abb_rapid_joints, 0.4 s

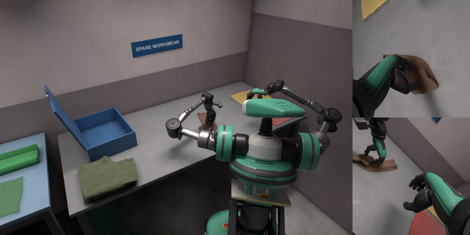R joints 123 35 -73 102 -88 64 -163, 553 37 203, 12 17 -98, 57 79 21, 48, tips 15 15 125, 21 79 126, 4 78 126, -13 79 121, -27 81 109. L joints 110 80 -73 116 93 -91 5, 472 323 54, -33 24 -92, -80 45 40, 36, tips 15 -21 125, 21 -72 125, 4 -73 125, -12 -72 122, -28 -74 109. Torso joints 90. Base. Camera -898 207 1003, 81 21 -55, 22 -97 -4
T_ROB_R: MoveAbsJ [122.6,35.0,-72.6,101.7,-88.4,64.1,-162.6], vmax, fine, tool0;
T_ROB_R: g_MoveTo 48.1;
T_ROB_R: Set_thumb [14.9,15.5,124.6];
T_ROB_R: Set_index [21.2,78.8,125.6];
T_ROB_R: Set_middle [4.2,78.4,125.7];
T_ROB_R: Set_ring [-12.8,79.0,121.4];
T_ROB_R: Set_little [-27.4,81.2,109.5];
T_ROB_L: MoveAbsJ [109.7,79.9,-73.2,115.8,93.3,-91.4,5.4], vmax, fine, tool0;
T_ROB_L: g_MoveTo 36.3;
T_ROB_L: Set_thumb [15.2,-21.3,124.6];
T_ROB_L: Set_index [21.0,-72.3,125.2];
T_ROB_L: Set_middle [4.2,-73.0,124.8];
T_ROB_L: Set_ring [-12.1,-72.4,122.1];
T_ROB_L: Set_little [-27.8,-74.3,109.2];
Set_torso [90.3];
Set_base [0.0,0.0,0.0];

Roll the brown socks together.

T_ROB_R: g_MoveTo 47.9;
T_ROB_R: Set_thumb [14.8,15.1,124.7];
T_ROB_R: Set_middle [4.3,78.3,125.7];
T_ROB_R: Set_ring [-13.0,79.3,121.2];
T_ROB_R: Set_little [-27.4,81.4,109.5];
T_ROB_L: MoveAbsJ [110.1,86.7,-70.8,120.1,95.2,-84.4,6.0], vmax, fine, tool0;
T_ROB_L: Set_thumb [15.2,-20.7,124.6];
T_ROB_L: Set_index [21.2,-72.8,125.2];
T_ROB_L: Set_middle [4.1,-72.9,124.8];
T_ROB_L: Set_ring [-12.0,-72.5,122.0];
T_ROB_L: Set_little [-27.7,-74.2,109.0];
Set_base [0.0,-0.1,0.0];
